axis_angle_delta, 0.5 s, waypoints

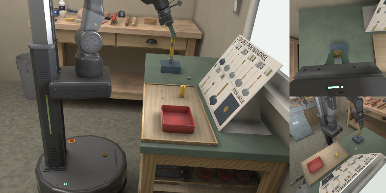R 509 23 1036, 46 -8 -88, -16 -99 0, 19. Camera 110 -1314 1346, 17 88 -44, 98 -16 6

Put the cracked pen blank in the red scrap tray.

position: -0.1 -0.6 7.1; rotation: -0.03 -0.98 0.18 0.1; gripper: 0.0
